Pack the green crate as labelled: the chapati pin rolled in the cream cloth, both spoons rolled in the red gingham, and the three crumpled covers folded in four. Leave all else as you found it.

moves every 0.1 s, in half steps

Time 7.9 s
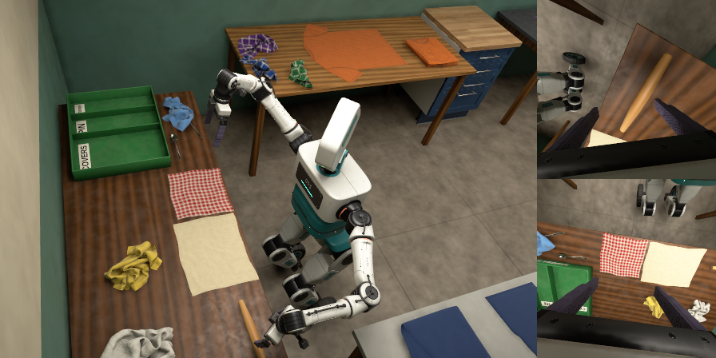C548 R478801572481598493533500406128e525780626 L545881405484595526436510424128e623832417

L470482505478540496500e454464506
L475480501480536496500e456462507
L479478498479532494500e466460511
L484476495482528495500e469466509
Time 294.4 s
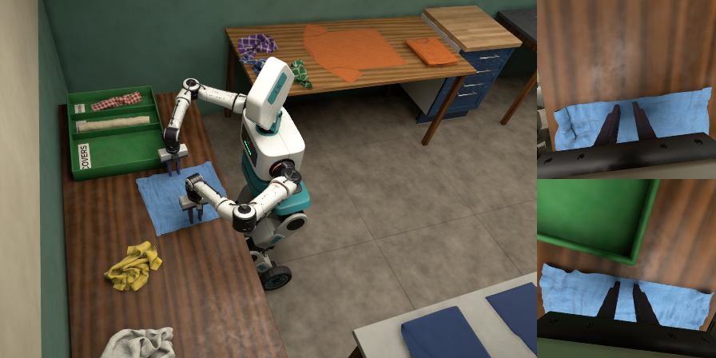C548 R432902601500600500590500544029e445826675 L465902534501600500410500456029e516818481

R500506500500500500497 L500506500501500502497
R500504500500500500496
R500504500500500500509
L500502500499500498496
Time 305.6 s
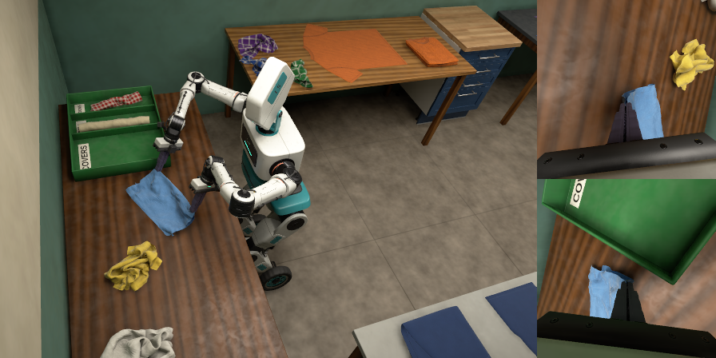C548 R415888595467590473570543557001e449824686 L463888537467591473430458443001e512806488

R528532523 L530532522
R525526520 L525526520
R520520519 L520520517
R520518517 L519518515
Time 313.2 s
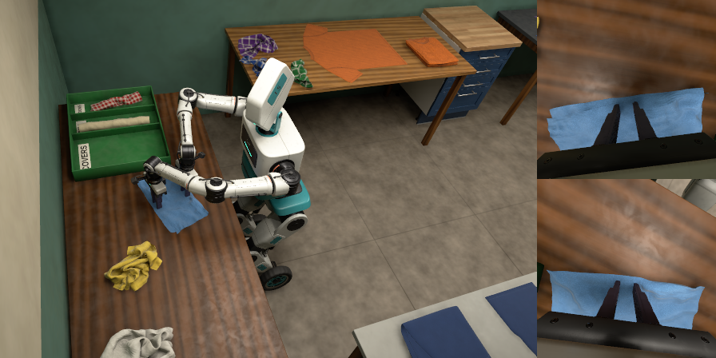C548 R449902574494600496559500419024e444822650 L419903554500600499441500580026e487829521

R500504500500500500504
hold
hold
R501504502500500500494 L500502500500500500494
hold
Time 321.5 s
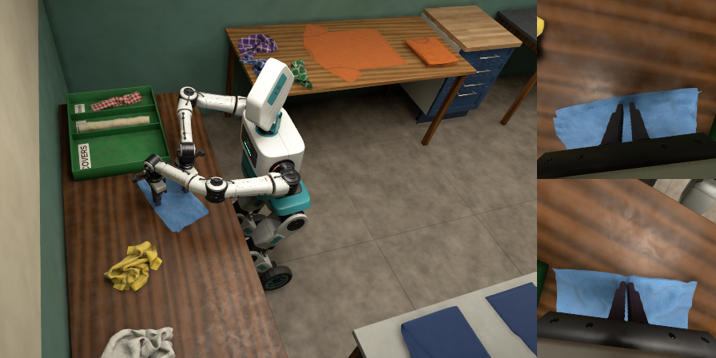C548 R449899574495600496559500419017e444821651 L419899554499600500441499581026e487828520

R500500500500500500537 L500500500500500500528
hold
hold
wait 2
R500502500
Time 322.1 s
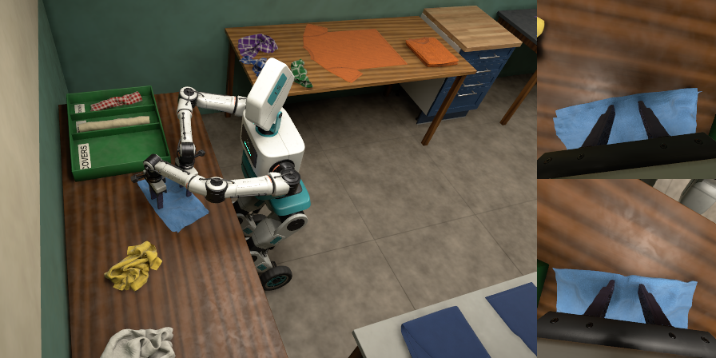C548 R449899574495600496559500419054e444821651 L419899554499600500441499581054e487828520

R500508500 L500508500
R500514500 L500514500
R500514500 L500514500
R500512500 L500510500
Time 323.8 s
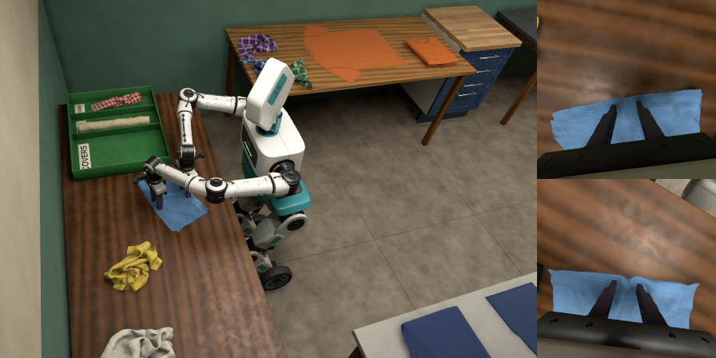C548 R449902574494600496559500419045e444823650 L419903554499600500441500581045e487830521

hold
hold
R499508502500498500496 L500506500500500500496
hold
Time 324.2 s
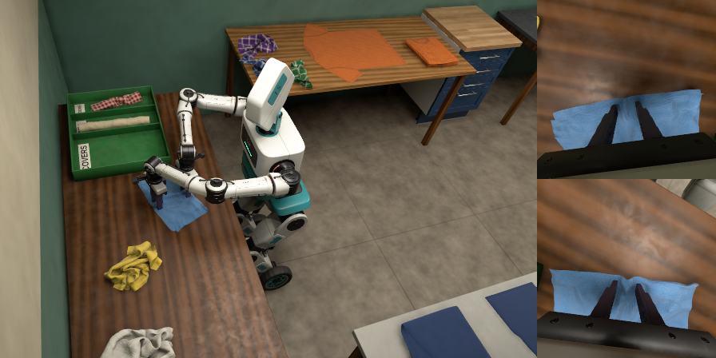C548 R449902574494600496559500420041e444823650 L419903554499600499441500580041e487830520

hold
hold
R500508500500500500496 L500506500501500498496
hold
hold
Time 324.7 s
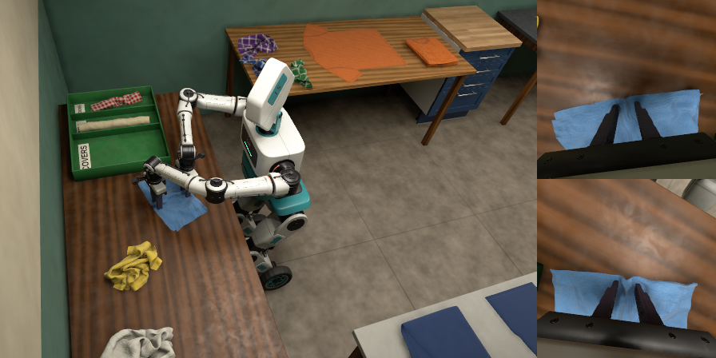C548 R449902574494600496559500420037e444823650 L419903554500600500441500580037e487830521

hold
R499508502500500500495 L500506500500500500496
hold
hold
hold
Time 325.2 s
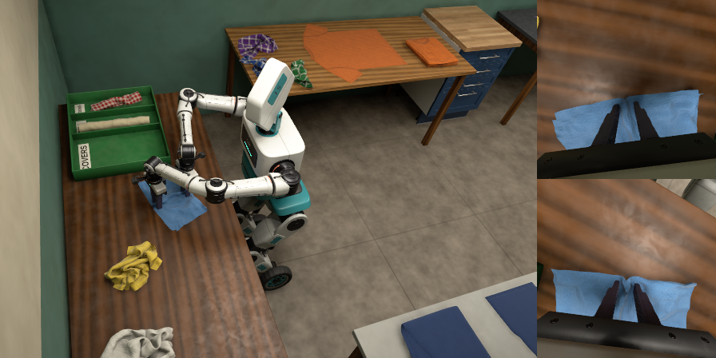C548 R449902574494600495559500420033e444823651 L419903554499600500441500580033e487830521

R500508500502500499496 L500506500500500500495
hold
R501508502500500500500
hold
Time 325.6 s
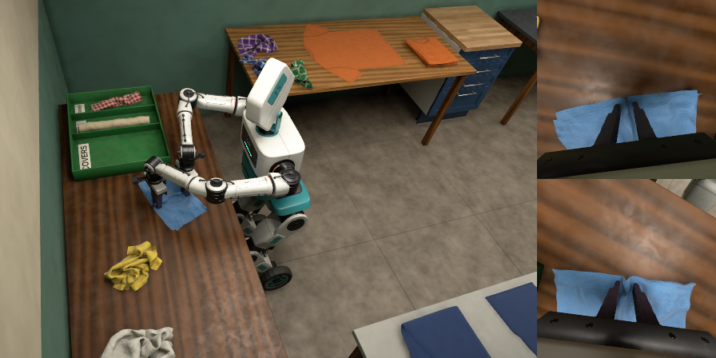C548 R449902574494600496559500419029e444823650 L419903554499600500441500580029e487830520

hold
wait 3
R500508500500500500495 L500506500499500498495
hold
hold
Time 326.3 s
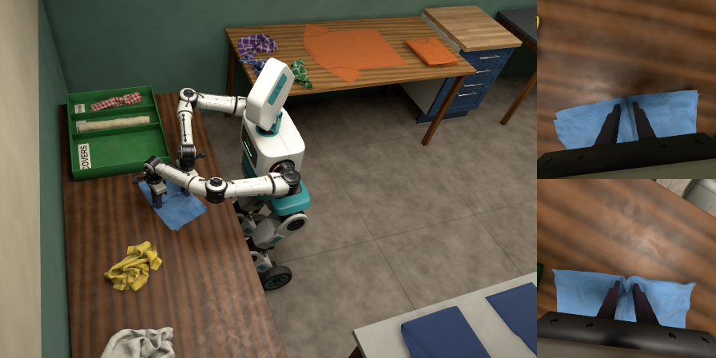C548 R449902574494600495559500419029e444823650 L419903554500600499441500580027e487830521

hold
hold
hold
R501508502502500499494 L500506500500500500495
hold
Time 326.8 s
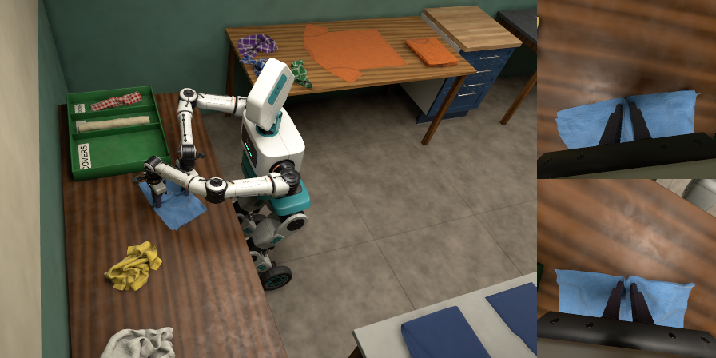C548 R449902574494600496559500419019e444823650 L419903554499600499441500580019e487830521

hold
hold
R501508502500500500495 L499506498502502499495
hold
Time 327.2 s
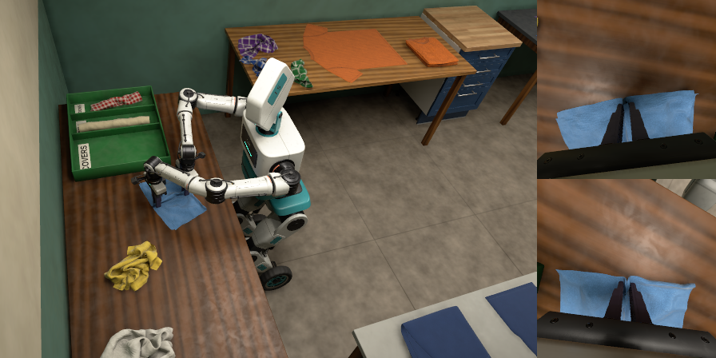C548 R449902574494600496559500419014e444823650 L419903554499600500441499581014e487830521

L500506500499500498500
hold
R501508502499500498495 L500506500500500500495
hold
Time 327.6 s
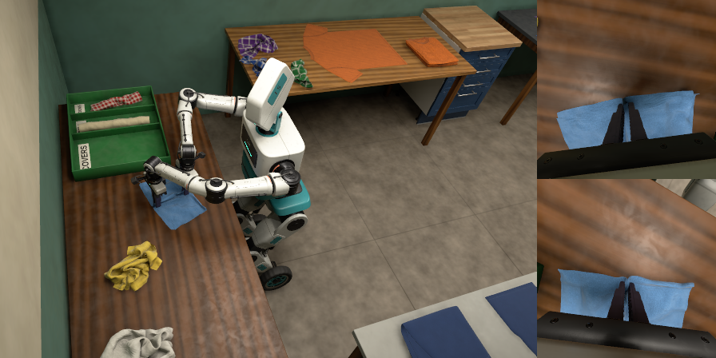C548 R449902574494600495559500419008e444823651 L419903554499600500441500581011e487830521

R500508500
R500508500502500499500
R500508500502500499497 L501506498500500500495
hold
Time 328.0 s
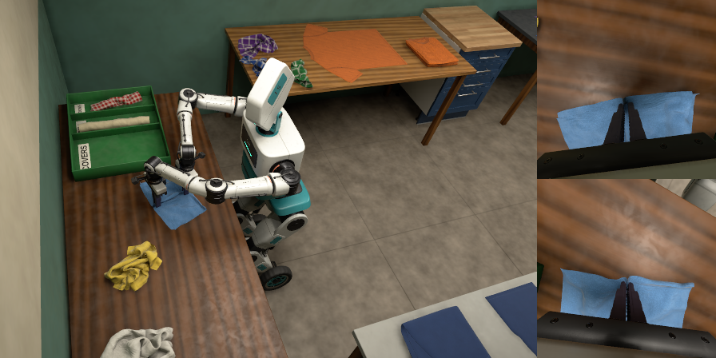C548 R449902574494600496559500419003e444823650 L419903554499600500441500581009e487830520

R501508502500500500504 L500506500
hold
R501508502500500500495 L500506500499500498495
hold
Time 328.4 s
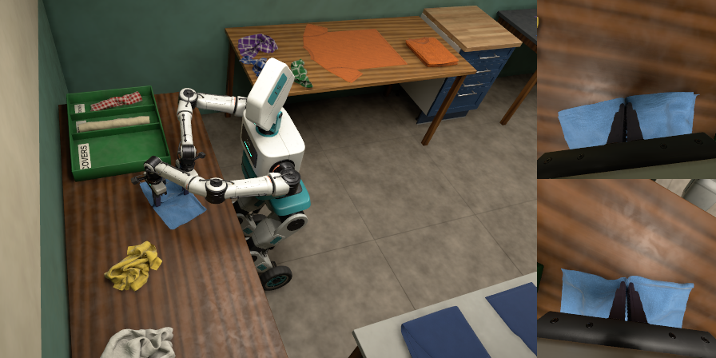C548 R449902574494600496559500419005e444823650 L419903554500600500441500581003e487830521

hold
hold
hold
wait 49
R499496502 L499492498
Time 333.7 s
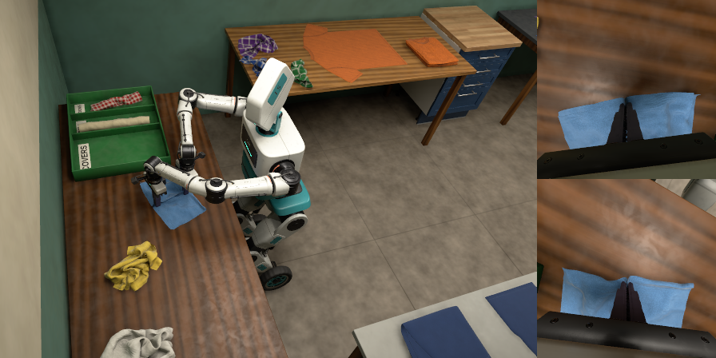C548 R449902574494600496559500419002e444823650 L419903554500600499441500581003e487830521

R499482502e502484499 L501476498
R499472502 L499468498
R502470501 L500468500
R500470500 L500472500
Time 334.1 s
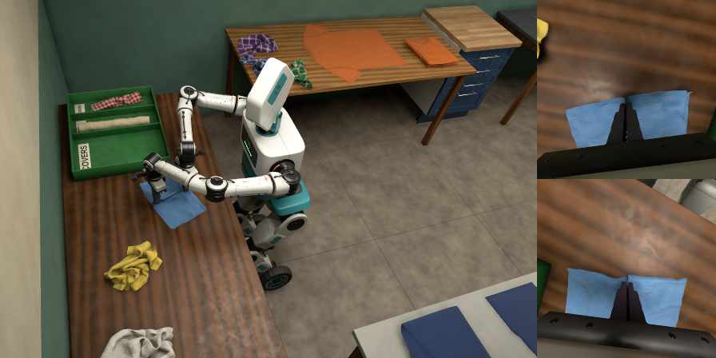C548 R449897575494600496559500419002e444819651 L419897553500600500441500581003e487827521

R499468498 L499468498
R498458501500496500500 L499456498502498499500
R496446501500494500500 L499444498501494498500
R494438502502494499500 L498440494501494498500e502466512
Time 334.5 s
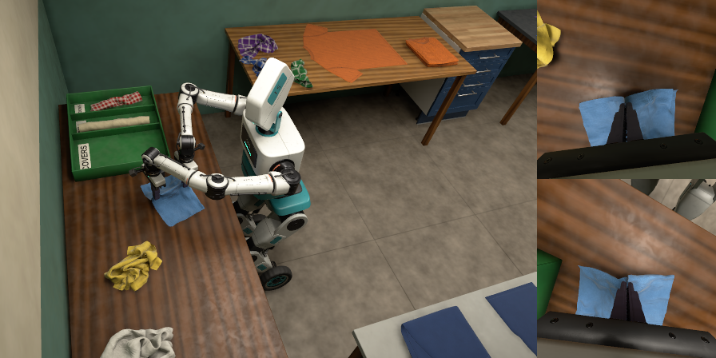C548 R448887574494600495561500421002e445815652 L419887553501600500439500579003e487822521

R494438502502494499500 L499438496502496499500
R496440501500494500500 L499438496499494498500
R496440501500496500500e510468505 L499440496501494498500
R495440504500496500500 L499440496501494498500
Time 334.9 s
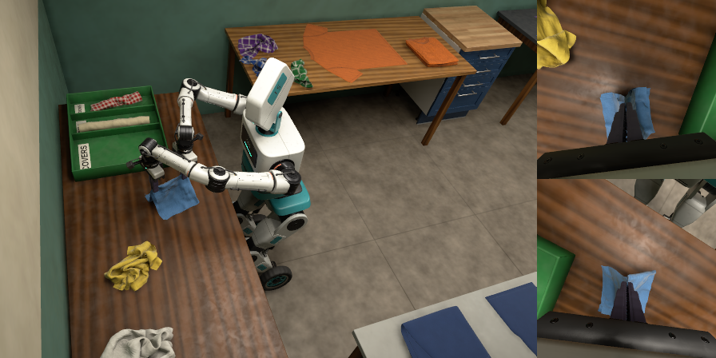C548 R447873575494600496564500423002e447809653 L419873552502600502436500577003e488816525

R494442502500492500500 L498442494502492499500
R483452505503484503500 L497454490505484503500
R473466508508474506500 L497466484507476504500
R471472507509470508500 L497472482510472505500
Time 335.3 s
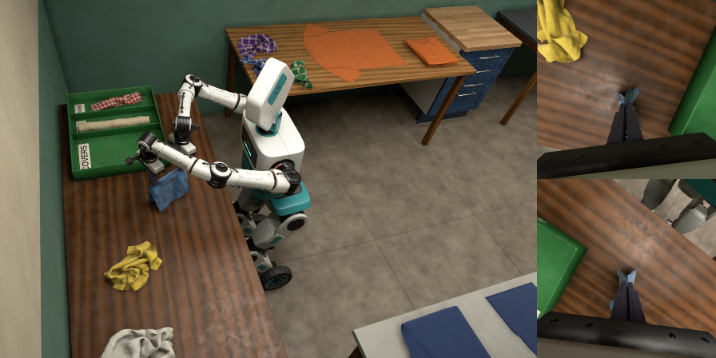C548 R443863576493600497573503432002e448805652 L419862550500600505427497569003e489811525

R469472507507470508500 L497472482510470505500e515482466
R467472508505472509500 L499472484508470506500
R466472506505472511500 L500472485509470508500
R466472504505470511500 L500472485509472508500
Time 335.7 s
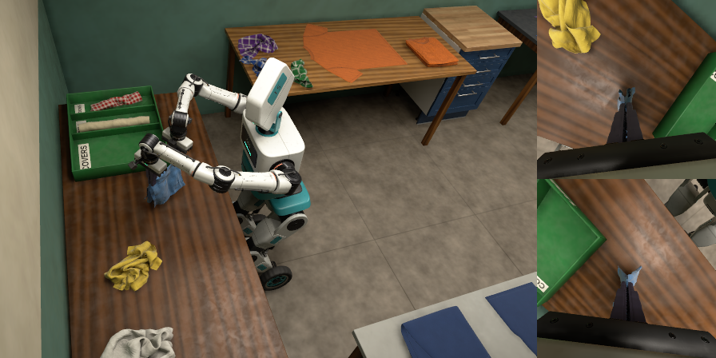C548 R436856578486599499586512450002e449802652 L418856546493599512414488549003e492808516

R468472504505470511500 L500472487509472508500
R468472504505470511500 L501472489509472508500
R467472502505470511500e507486502 L501472489507470508500
R462478499504470511500e506488505 L500478487505470511500
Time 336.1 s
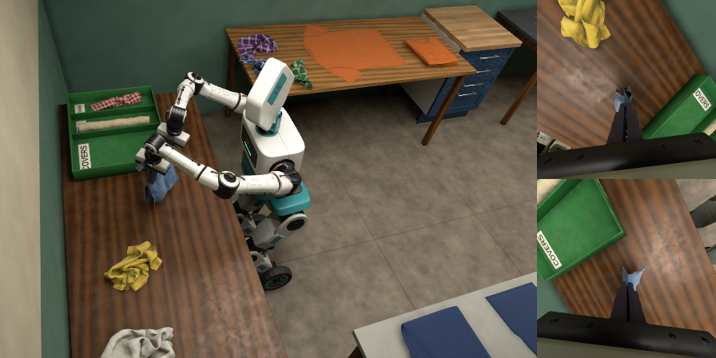C548 R429850578479598499594520472002e450800652 L418850544484597515406480528003e497806508

R460486498502470512500 L499486490504470511500
R459490496502470512500 L497490490502470512500
R460490498502470514500 L497490490502470512500
R461490495500470515500 L500488492502472512500e523484478
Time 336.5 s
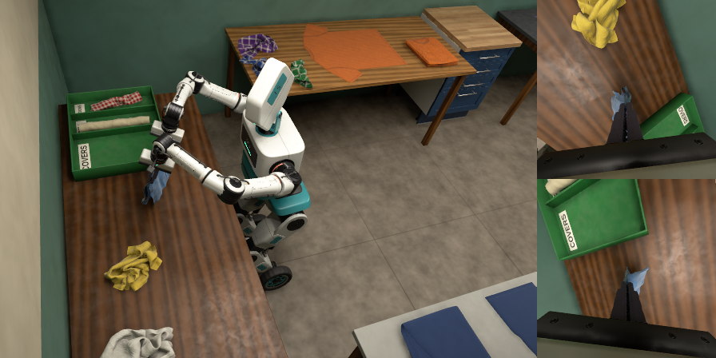C548 R420847578470595495595530495002e450800653 L418847541471595512405470505003e502804501

R460490493500470513500 L498488492500472513500
R460490491498470513500 L498488494498470513500
R460488491498470513500 L499490496499470511500
R459488489498470513500 L497490497499470511500
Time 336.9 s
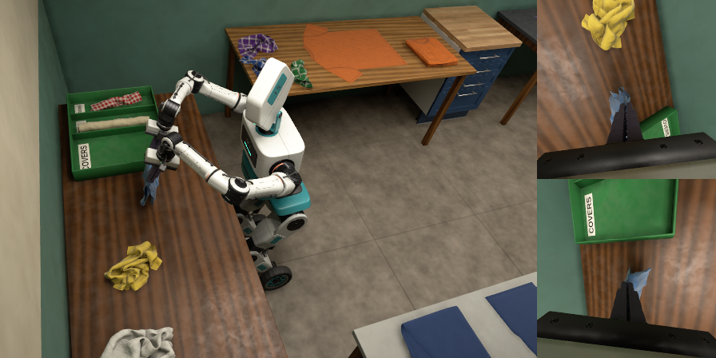C548 R411844576463592486591539517002e449802656 L418844540460592503409461484003e506800498

R459488488496470514500 L497490497497470511500
R459490489495470512500 L498488499495470512500
R461490489495470512500e498508520 L496488501495470512500
R462488484493470512500 L496490501493470512500
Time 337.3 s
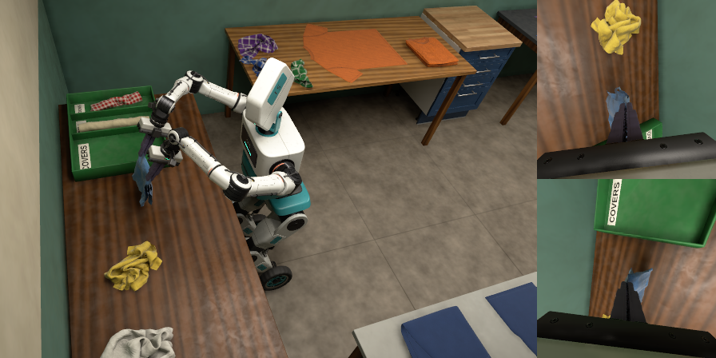C548 R402842573459588475581548535002e448804660 L417842540452587491419452465003e507797500

R464488486493472512500 L496490501493472511500
R479494492496484507500 L498494501497482505500
hold
R499500498
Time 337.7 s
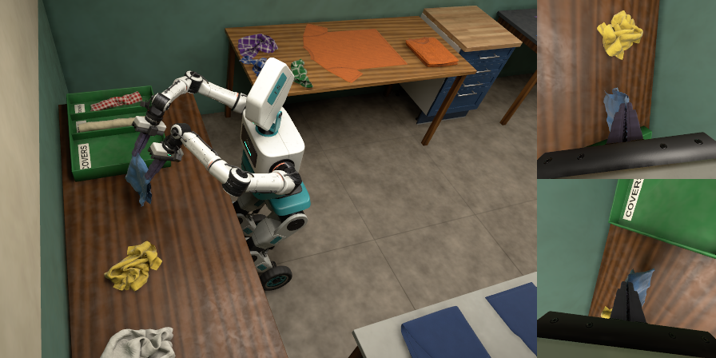C548 R397841571458585466573553544002e448806662 L416840540450585482427447456003e506794503

hold
hold
hold
hold
